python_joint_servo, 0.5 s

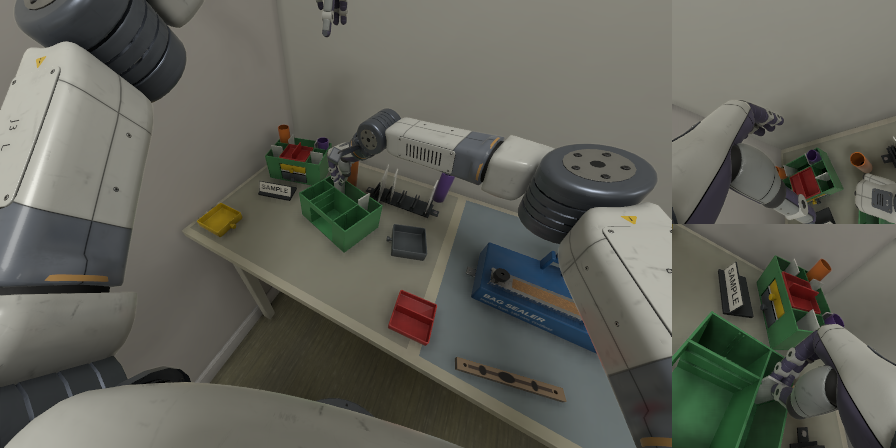R joints 92 2 -101 60 91 -42 8, 659 140 101, 5 3 -100, 61 79 5, 0, tips 15 39 123, 23 50 125, 7 51 124, -10 43 56, -22 42 51. L joints 117 17 -83 44 80 -86 26, 719 167 439, 0 0 -100, -100 0 0, 96, tips 15 12 123, 21 -106 124, 4 -106 125, -13 -107 122, -28 -104 102. Torso joints 625. Base. Head 14 49. Camera 126 19 534, 64 16 -75, 24 -97 0
right.servo_j([1.612, 0.027, -1.770, 1.045, 1.595, -0.727, 0.145])
right.gripper.move(0.000)
right.move_thumb(0.015, 0.039, 0.123)
right.move_index(0.023, 0.050, 0.125)
right.move_middle(0.007, 0.051, 0.124)
right.move_ring(-0.010, 0.043, 0.056)
right.move_little(-0.022, 0.042, 0.051)
left.servo_j([2.042, 0.298, -1.448, 0.761, 1.405, -1.499, 0.460])
left.gripper.move(0.096)
left.move_thumb(0.015, 0.012, 0.123)
left.move_index(0.021, -0.106, 0.124)
left.move_middle(0.004, -0.106, 0.125)
left.move_ring(-0.013, -0.107, 0.122)
left.move_little(-0.028, -0.104, 0.102)
torso.move(0.625)
base.move(0.000, 0.000, 0.000)
head.move(0.240, 0.851)

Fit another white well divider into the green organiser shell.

right.servo_j([1.612, 0.027, -1.771, 1.045, 1.595, -0.727, 0.146])
right.gripper.move(0.023)
right.move_thumb(0.015, 0.024, 0.124)
right.move_index(0.023, 0.069, 0.125)
right.move_middle(0.007, 0.067, 0.124)
right.move_ring(-0.010, 0.042, 0.060)
right.move_little(-0.022, 0.040, 0.053)
left.servo_j([2.041, 0.299, -1.448, 0.764, 1.404, -1.499, 0.461])
head.move(0.238, 0.851)
